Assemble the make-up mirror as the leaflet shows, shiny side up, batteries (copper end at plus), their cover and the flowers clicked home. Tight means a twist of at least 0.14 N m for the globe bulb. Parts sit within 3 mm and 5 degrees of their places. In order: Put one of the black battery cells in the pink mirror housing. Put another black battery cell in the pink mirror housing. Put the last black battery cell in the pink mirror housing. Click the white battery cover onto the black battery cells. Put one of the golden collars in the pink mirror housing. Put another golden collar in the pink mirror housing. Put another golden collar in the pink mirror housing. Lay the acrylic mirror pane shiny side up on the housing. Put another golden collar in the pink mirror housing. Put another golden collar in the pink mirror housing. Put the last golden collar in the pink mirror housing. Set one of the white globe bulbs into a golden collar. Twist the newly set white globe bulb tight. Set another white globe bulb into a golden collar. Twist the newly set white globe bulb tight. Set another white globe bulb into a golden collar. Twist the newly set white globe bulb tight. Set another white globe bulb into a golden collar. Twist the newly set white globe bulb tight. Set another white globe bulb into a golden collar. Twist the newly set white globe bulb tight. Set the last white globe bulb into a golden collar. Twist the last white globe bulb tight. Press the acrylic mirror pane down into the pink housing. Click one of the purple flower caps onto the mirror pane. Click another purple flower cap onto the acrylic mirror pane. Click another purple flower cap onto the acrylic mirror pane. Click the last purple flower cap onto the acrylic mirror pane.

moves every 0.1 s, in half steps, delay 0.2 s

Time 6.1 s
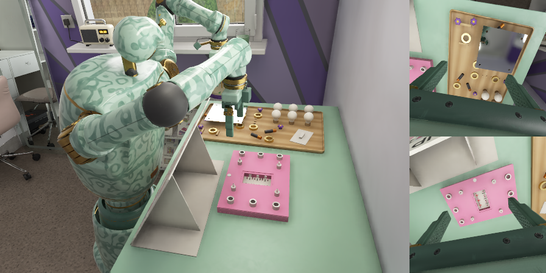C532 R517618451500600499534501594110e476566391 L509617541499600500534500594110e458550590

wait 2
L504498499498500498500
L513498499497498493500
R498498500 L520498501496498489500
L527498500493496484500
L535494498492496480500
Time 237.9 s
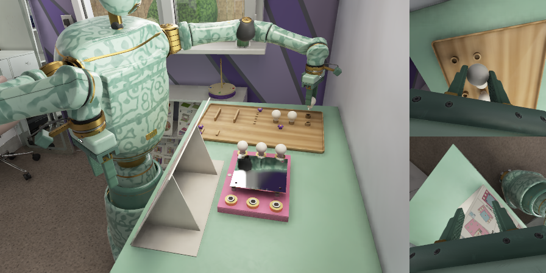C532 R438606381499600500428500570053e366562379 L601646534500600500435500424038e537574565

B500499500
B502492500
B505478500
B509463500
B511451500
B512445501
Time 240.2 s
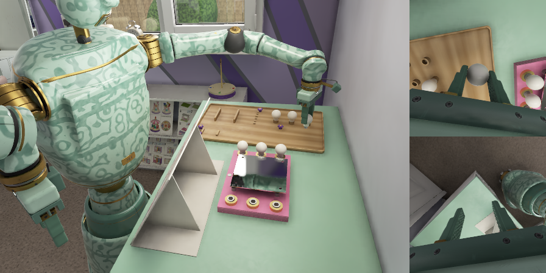C532 R424606344499600500428500569053e352562343 L587646498500600500435500424038e523574529

L448498415500468502500
L442498408498454502500
L439498408498446502500
L438498410498442502500
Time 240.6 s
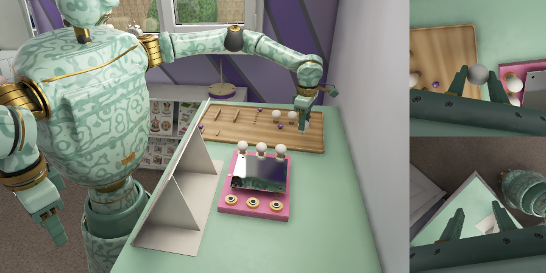C532 R424606344499600500428500569053e353562343 L581646488501600501442501418038e523572528

L436498410500440504500
L432498412500440504500
L430498414500440502500
L426498418500440502500
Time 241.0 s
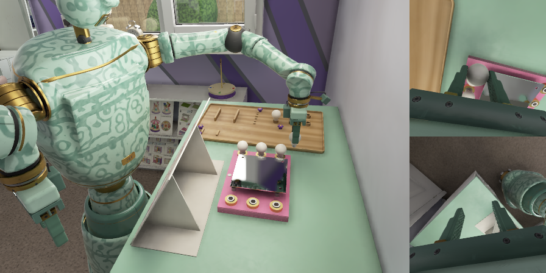C532 R424606344499600500428500569053e353562343 L566646466500600500483500401038e524571522

L424498420500440502500
L420500426500440502500
L416500428500440502500
L412498434500440502500
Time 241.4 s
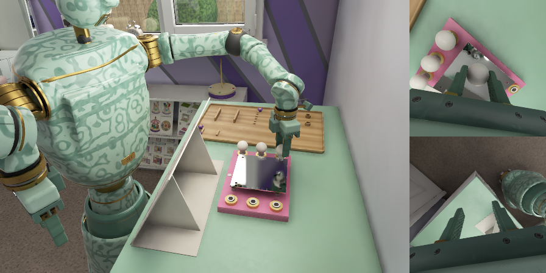C532 R424606344499600500428500569053e353562343 L551646448500600501526501403038e524572513

L408498438500440502500
L404500445500442502500
L405502447500446502500
L407508448500456502500
